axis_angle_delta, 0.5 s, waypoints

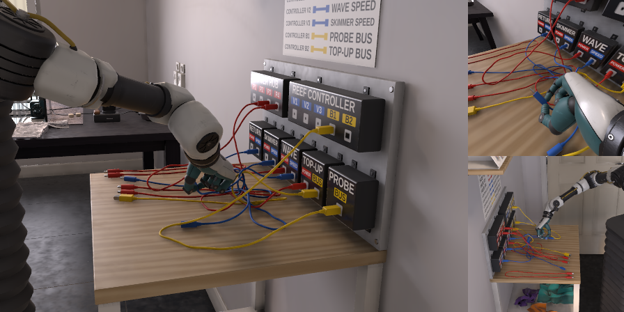R 381 -412 45, -2 49 -87, 100 5 0, 0, tips 17 35 107, 19 55 108, 6 45 63, -11 42 56, -22 42 51. Base. Camera -236 -1115 373, 69 67 -26, 70 -72 1

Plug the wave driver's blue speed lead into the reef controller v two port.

position: -1.1 -0.2 -1.1; rotation: 0.00 0.00 1.00 19.8; gripper: 0.0; thumb: 0.1 0.7 -0.4; index: 0.1 -0.7 -0.4; middle: 0.0 0.0 0.0; ring: 0.0 0.0 0.0; little: 0.0 0.0 0.0
base: 0.0 0.0 0.0
